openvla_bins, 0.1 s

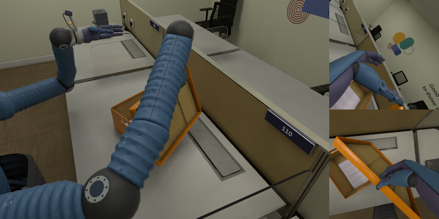R -8 -102 869, -59 27 76, 65 72 24, 0, tips 15 36 144, 23 51 142, 6 50 141, -10 49 137. L -217 -355 1007, 99 0 -11, -10 43 -90, 116, tips 15 27 139, 23 -111 142, 6 -111 142, -11 -111 137. Camera 877, -1 -79 -61

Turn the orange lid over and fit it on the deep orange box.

127 119 128 135 121 138 0 128 128 128 128 128 128 128 128 128 128 128 128 128 128 128 128 128 128 255 128 128 128 128 128 128 128 128 128 128 128 128
